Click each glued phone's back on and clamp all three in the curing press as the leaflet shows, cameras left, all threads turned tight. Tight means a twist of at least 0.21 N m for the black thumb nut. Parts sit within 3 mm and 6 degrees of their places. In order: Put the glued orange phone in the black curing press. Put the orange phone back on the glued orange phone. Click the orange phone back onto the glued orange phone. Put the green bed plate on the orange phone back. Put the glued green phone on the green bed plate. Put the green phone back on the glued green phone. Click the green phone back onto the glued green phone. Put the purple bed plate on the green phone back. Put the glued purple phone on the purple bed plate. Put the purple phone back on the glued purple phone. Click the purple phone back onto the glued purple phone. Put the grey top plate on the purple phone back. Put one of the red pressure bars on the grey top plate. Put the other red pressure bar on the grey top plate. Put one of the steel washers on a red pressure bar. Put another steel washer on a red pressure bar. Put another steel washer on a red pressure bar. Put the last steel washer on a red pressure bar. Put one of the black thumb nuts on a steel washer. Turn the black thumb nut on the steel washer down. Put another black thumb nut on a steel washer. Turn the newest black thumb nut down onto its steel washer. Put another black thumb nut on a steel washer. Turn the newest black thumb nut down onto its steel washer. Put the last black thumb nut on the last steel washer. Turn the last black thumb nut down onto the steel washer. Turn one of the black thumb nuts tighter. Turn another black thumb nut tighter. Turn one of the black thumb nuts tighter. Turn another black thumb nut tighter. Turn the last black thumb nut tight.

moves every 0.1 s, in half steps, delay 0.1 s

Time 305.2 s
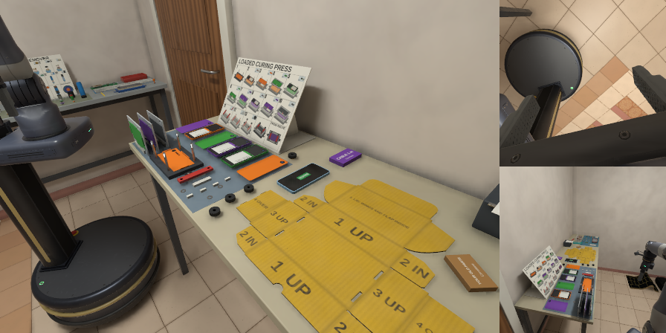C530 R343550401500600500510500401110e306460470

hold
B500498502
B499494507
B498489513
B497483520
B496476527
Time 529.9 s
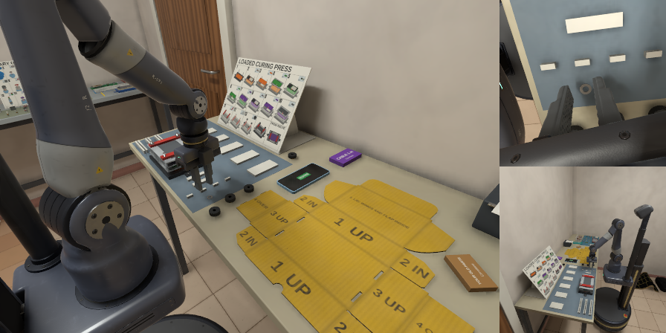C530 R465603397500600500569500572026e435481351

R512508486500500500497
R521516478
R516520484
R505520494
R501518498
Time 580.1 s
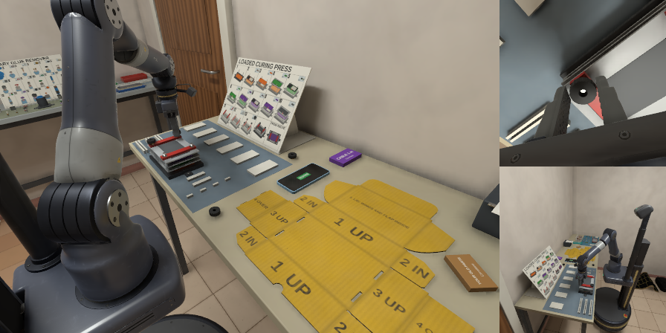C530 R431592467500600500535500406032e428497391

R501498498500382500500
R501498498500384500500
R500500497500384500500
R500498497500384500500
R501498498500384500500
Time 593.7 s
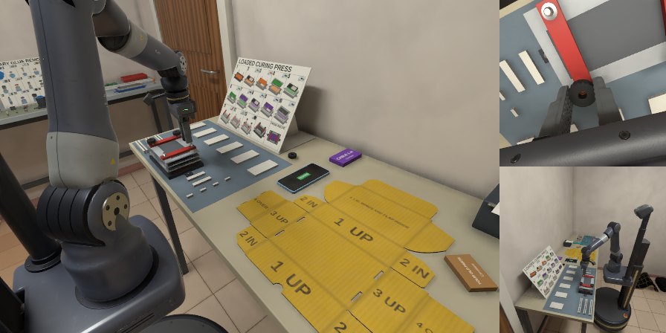C530 R447587441501600500450500586026e433486370

R516514509500476500500
R513514506500468500500
R506510502501466498500
R501508498501464498500
R500508497500464500500
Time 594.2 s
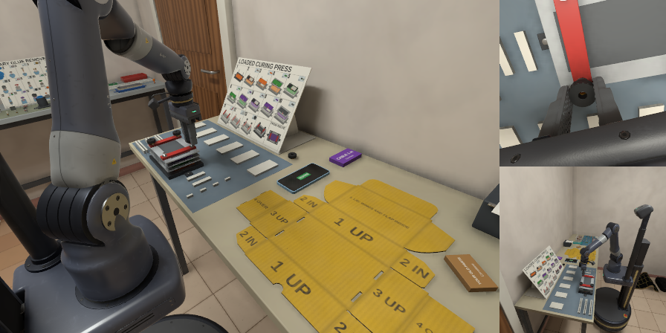C530 R449591443501600500430501571026e434487373

R500508497500462500500
R500508497502466501500
R501504498502480501500
R501502498500492500500
hold
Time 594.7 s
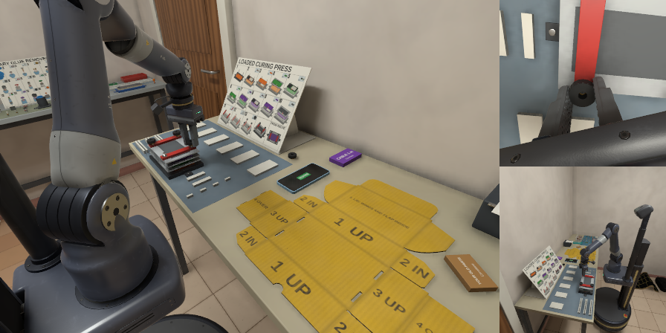C530 R449592443501600500414500551026e434487374

hold
R501500498500546500500
R501500498500594500500
R501500498500614500500
R501500498500616500500
R501500498500616500500
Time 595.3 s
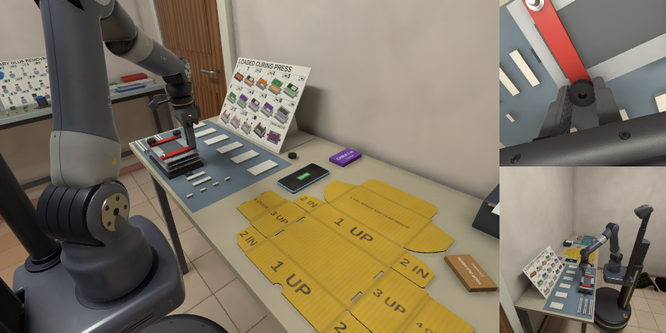C530 R449592443501600500464500593026e434487374

R500500497502616501500
R500500497502616501500
R500500497500616500500
R500500497500616500500
R500500497502614501500
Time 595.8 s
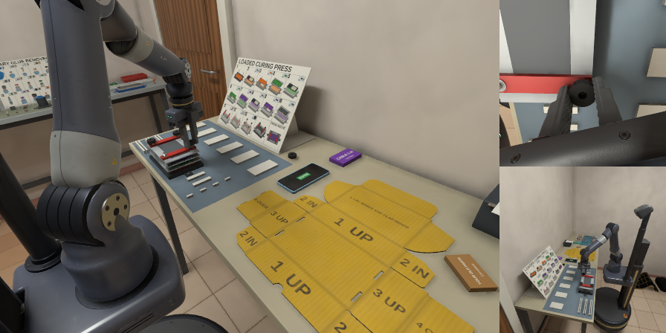C530 R449592443501600500566500575026e434488374

R500500497502616501500
R500500497500616500500
R500500497500618500500
R500500497500614500500
R500500497500616500500
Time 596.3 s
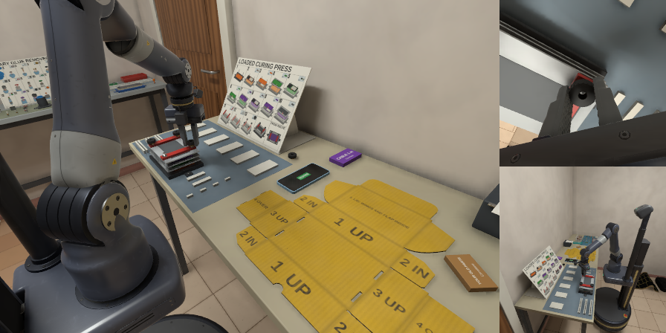C530 R449592443500600500597500477026e434487374

R500500497500618500500
R500500497500616500500
R500500497500614500500
R500500497500616500500
R500500497500616500500
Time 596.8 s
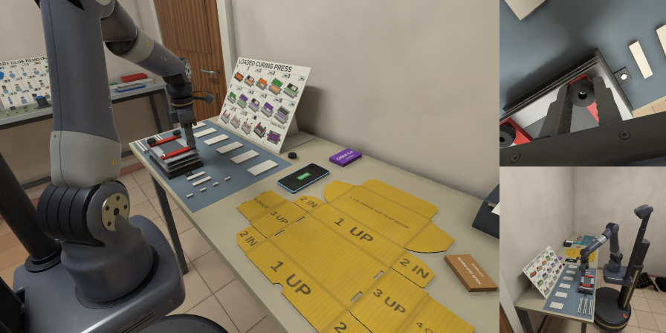C530 R449592443500600500535500406026e434487374

R500500497500616500500
R500500497500616500500
R500500497500616500500
R500500497500616500500
R500500497500614500500
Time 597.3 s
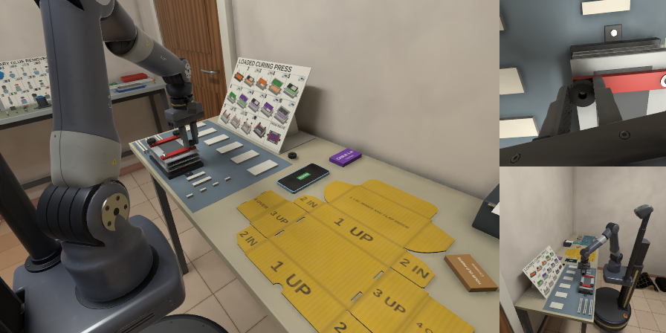C530 R449593443500600500425501434026e434487374

R501500498500606500500
R500500497500568500500
hold
R500500497500504500500
hold
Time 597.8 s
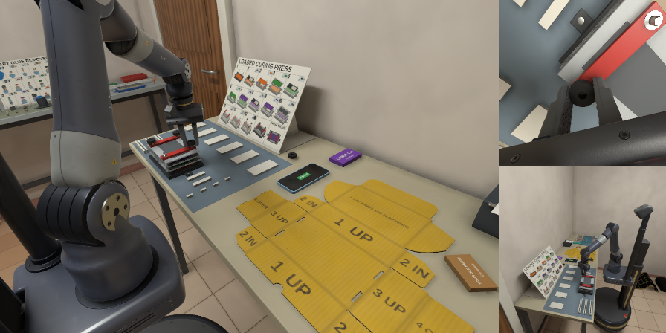C530 R449593443501600500401501489026e434487374

R500500497500500500510
R500500497500500500507
hold
hold
R501498498500492500500
R501498498500452500500
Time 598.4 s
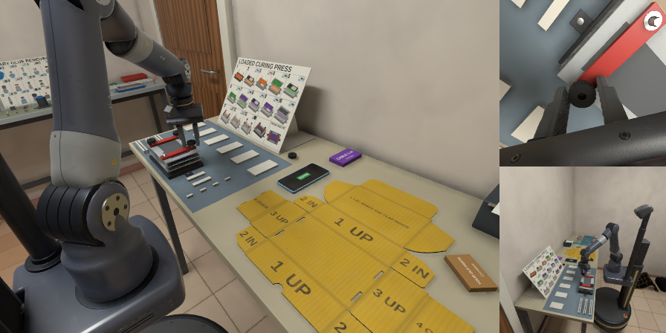C530 R449593443501600500401501490033e434487374

R501496498500408500500
R501496498500388500500
R500496497500384500500
R500496497502384501500
R500496497500386500500
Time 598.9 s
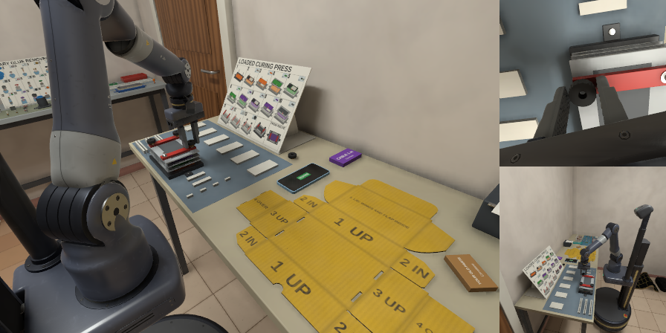C530 R449592443501600500430501429033e434487374

R501496498500386500500
R501498498500386500500
R503498497500384500500
R500498497500382500500
R501498498500382500500
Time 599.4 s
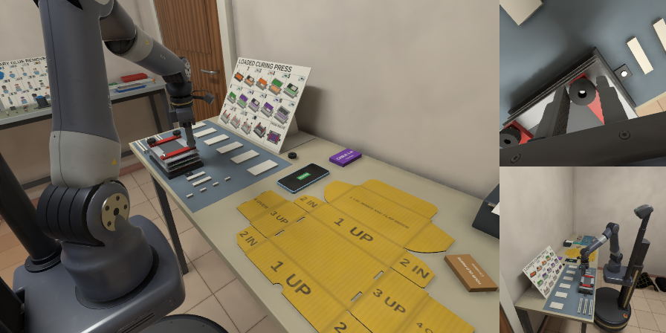C530 R449592442500600500539500408033e434487373

R501498498500384500500
R501498498500386500500
R500498497500386500500
R500500497500384500500
R501500498500384500500
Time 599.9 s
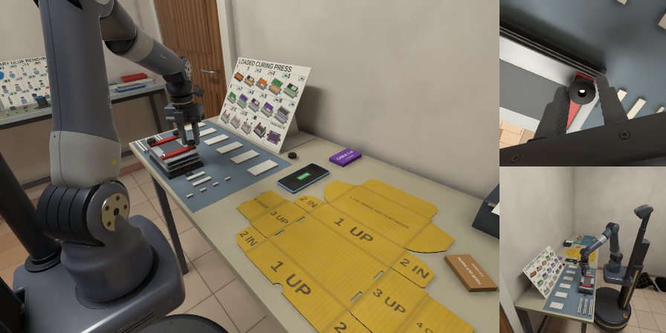C530 R449591443500600500598500481033e434487373

R501500498500384500500
R501498498500384500500
R498498499500384500500
R498498499501386498500
R501498498501386498500
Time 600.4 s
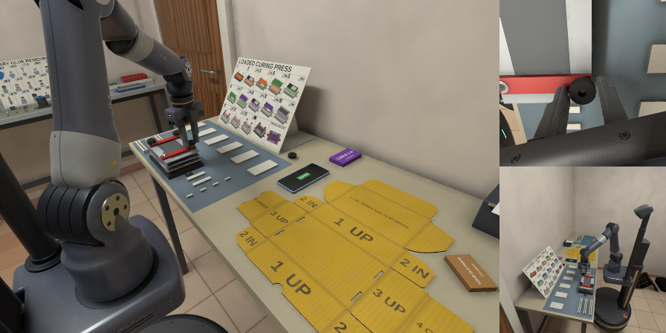C530 R449592443500600500561500579033e434487374

R501498498500386500500
R501500498500384500500
R500500497500382500500
R500498497500384500500
R500498497500390500493
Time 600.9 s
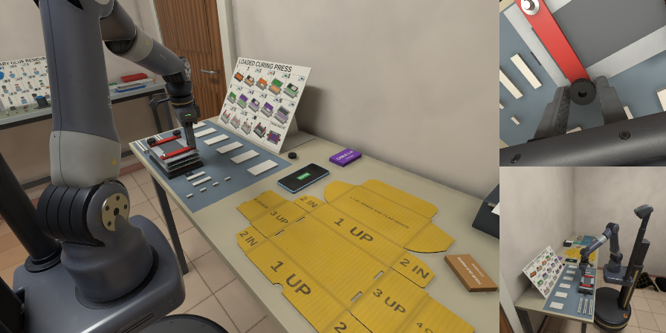C530 R449592443501600500450500587033e434487374

R501498498500434500500
R501500498500476500500
R501500498500496500493
hold
hold
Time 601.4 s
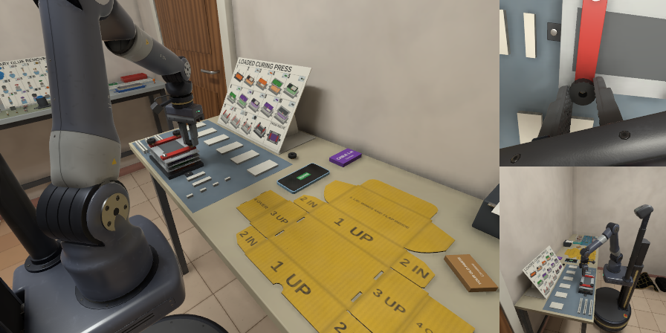C530 R449592442501600500413501549027e434487374

R501500498500508500500
R501500498500548500500
R501500498502592501500
R501500498500612500500
R501500498500616500500
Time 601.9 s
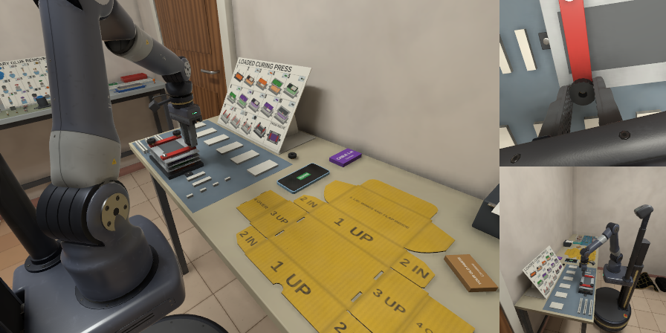C530 R449592443500600500436500577026e434487374

R501500498500618500500
R501500498500616500500
R501500498500616500500
R503500497500616500500
R503500497500618500500
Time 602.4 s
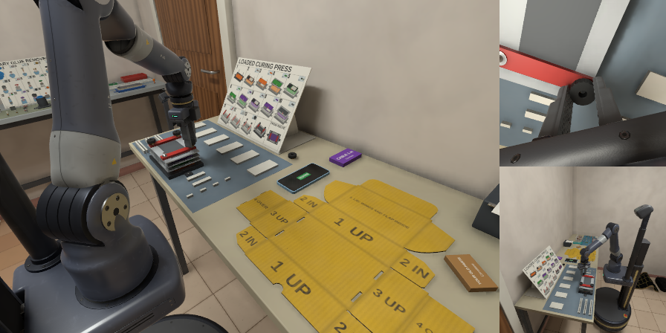C530 R449592443500600500537500593026e434487374

R503500497500616500500
R503500497500616500500
R501500496500616500500
R501500496500614500500
R501500496500616500500
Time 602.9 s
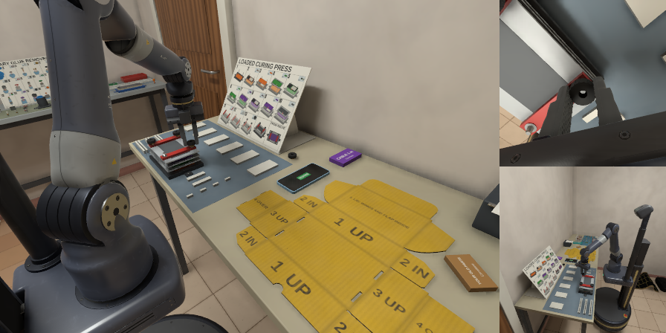C530 R449592443500600500598500520026e434487374

R501500496500616500500
R501500496500618500500
R501500496500618500500
R500500497500616500500
R500500497500614500500
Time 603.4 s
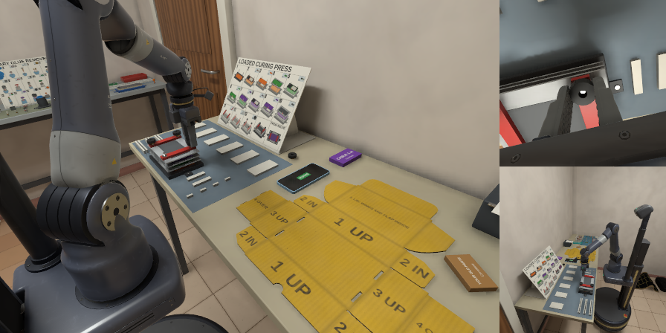C530 R449592443500600501554500416026e434487374

R500500497500616500500
R500500497500616500500
R500500497500614500500
R500500497500616500500
R500500497502618501500
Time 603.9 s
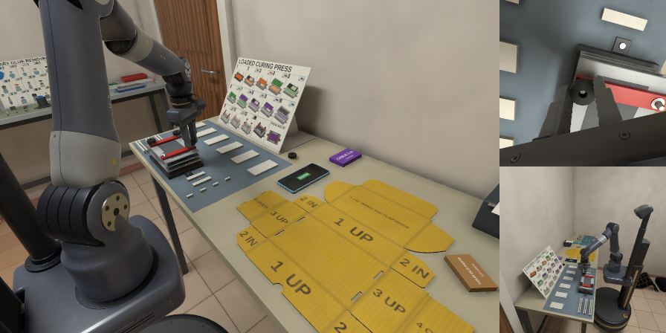C530 R449592443501600500452501412026e434487374

R500500497502616501500
R498500499500608500500
R498500499500568500500
hold
hold
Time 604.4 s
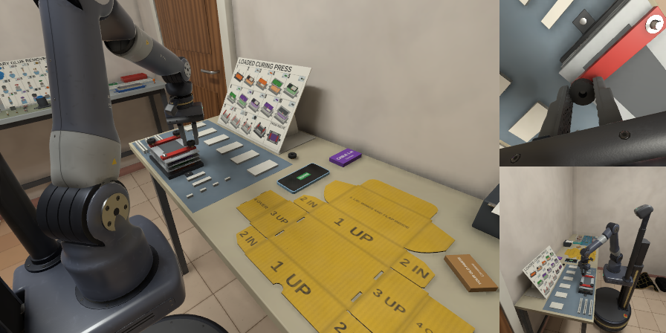C530 R449592442501600500401501488026e434487374

R500498497500500500500
hold
R500498497500500500510
R498498499502500501507
hold
R501500498
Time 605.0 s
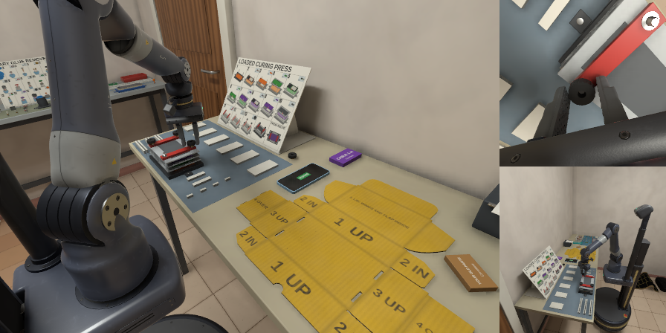C530 R449592443500600501401501490033e434487373

R503500497500492500500
R501500498500452500500
R501498498500408500500
R500498497500386500500
R500498497500384500500
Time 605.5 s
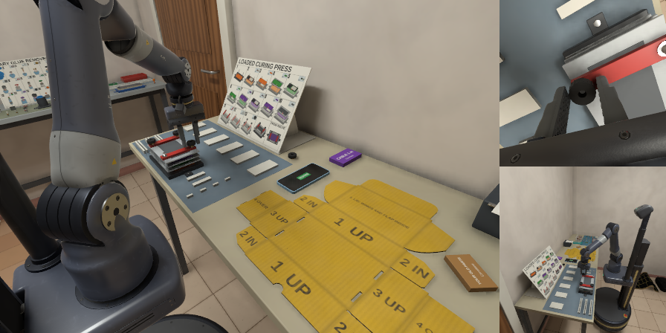C530 R449592443500600500416500446033e434487374

R500498497500384500500
R501500498500382500500
R501500498500384500500
R501498498500384500500
R501498498500384500500
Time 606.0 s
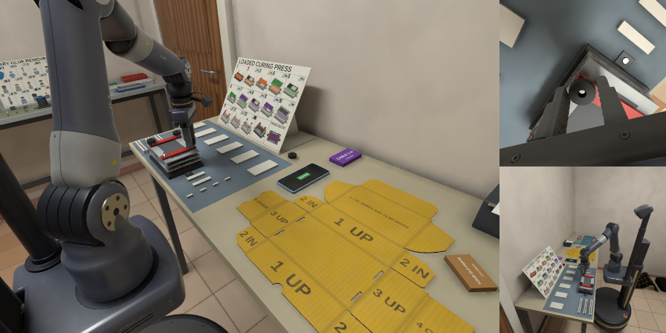C530 R449592442500600500508500400033e434487374

R501498498500382500500
R501500498500384500500
R501498498500386500500
R500498497500384500500
R500498497500382500500
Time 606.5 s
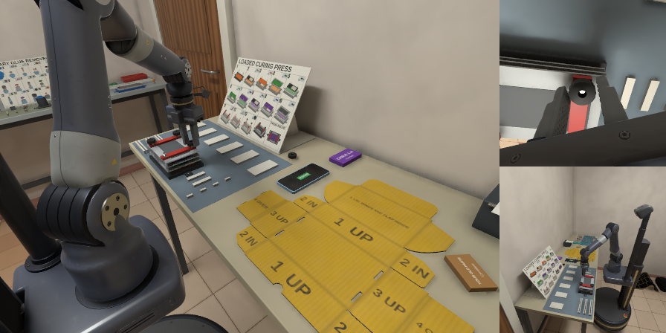C530 R449592443500600500592500461033e434487374

R501500498500384500500
R501500498500384500500
R501498498500384500500
R500498497500384500500
R500498497500382500500
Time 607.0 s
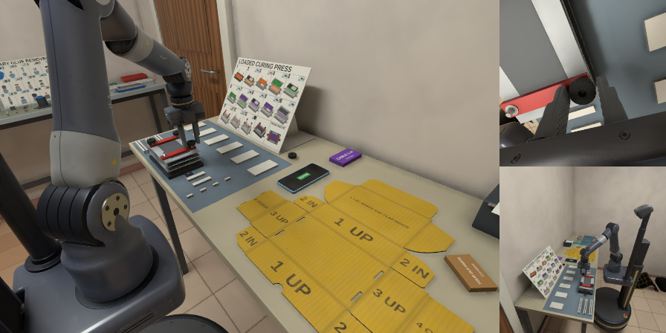C530 R449592443501600500578500563033e434487374

R501498498500384500500
R501500498500386500500
R501500498500386500500
R498498499500384500500
R498498499500384500500
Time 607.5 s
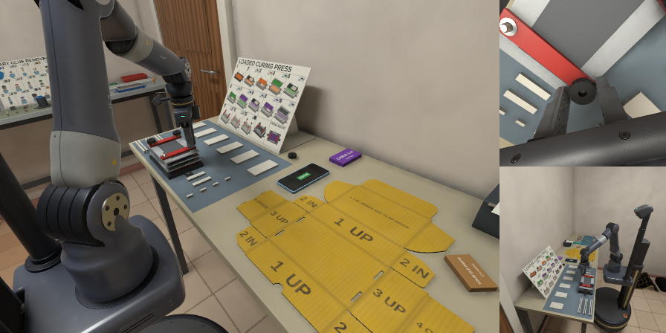C530 R449592443501600500480500598033e434487374

R500498497500382500500
R501500498500392500493
R501500498500434500500
hold
R500498497502496501493
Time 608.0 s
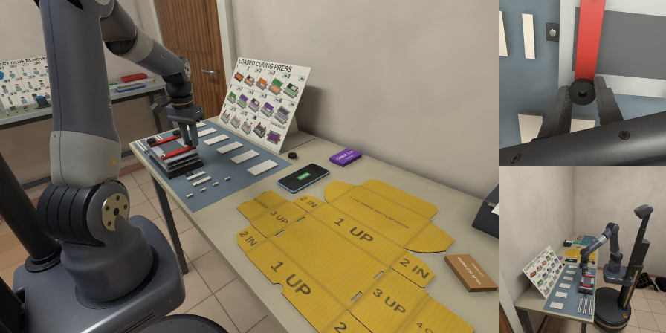C530 R449592443501600500413501550028e434487374

hold
hold
R500498497500508500500
R500498497500548500500
R500498497500592500500
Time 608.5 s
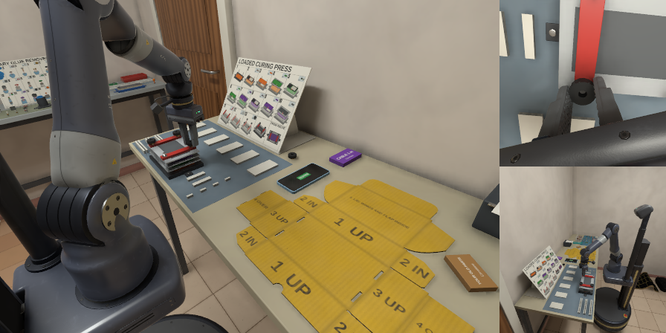C530 R449592443501600500417501555027e434487374

R501498498500612500500
R501498498500618500500
R501498498500616500500
R501498498500616500500
R501498498500616500500
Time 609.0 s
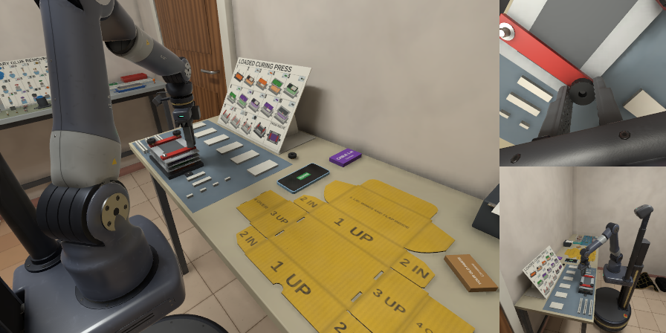C530 R449592443501600500506500600027e434487374

R501498498500618500500
R501498498500618500500
R501498498500616500500
R501498498500616500500
R500498497500618500500
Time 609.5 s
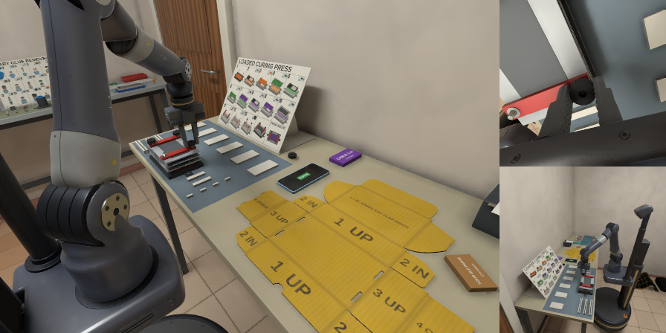C530 R449592443500600500591500541027e434487374

R500498497500616500500
R500498497500616500500
R500498497500614500500
R500498497500618500500
R500498497500616500500
